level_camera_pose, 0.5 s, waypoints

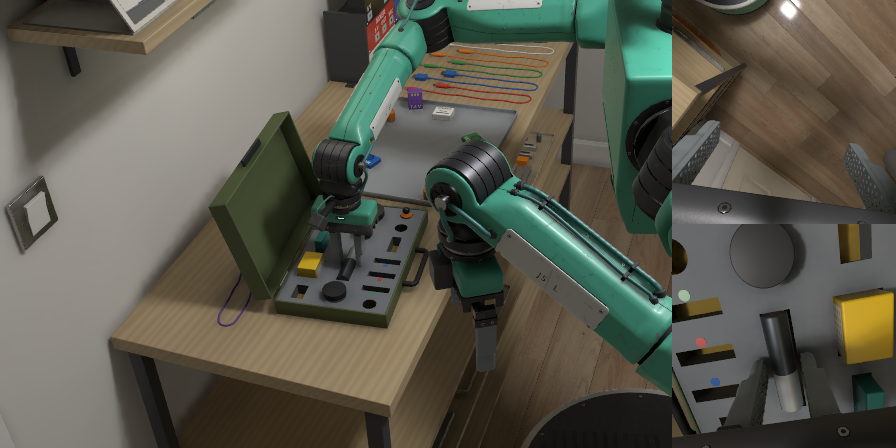R -82 1070 1367, 0 100 -1, -95 0 30, 30. L 86 775 839, 1 100 0, 14 0 -99, 110. Base. Camera 1118, -6 59 81, 99 10 0
R479768592500600499405500530030 L521694460501600500514500401110 B500500500

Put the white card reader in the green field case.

R488759614503600508405500531056
